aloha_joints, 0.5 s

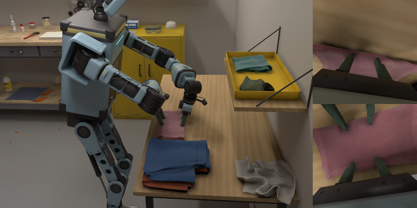R joints 71 13 -106 112 35 -88 110, 312 -3 820, 35 -1 -94, -4 -100 0, 58. L joints 73 3 -87 63 76 -86 58, 426 -10 819, -24 1 -97, -4 -100 0, 59. Torso joints 505. Base. Camera 478 -1594 1717, -11 89 -45, 99 10 -4
[1.272, 0.049, -1.519, 1.097, 1.333, -1.503, 1.007, 0.54, 1.242, 0.219, -1.858, 1.950, 0.608, -1.544, 1.924, 0.53, 0.505, 0.000, 0.000, 0.000]

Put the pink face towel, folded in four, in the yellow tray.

[1.272, 0.051, -1.520, 1.096, 1.330, -1.500, 1.005, 0.48, 1.243, 0.221, -1.856, 1.945, 0.613, -1.536, 1.919, 0.46, 0.504, 0.000, 0.000, 0.000]
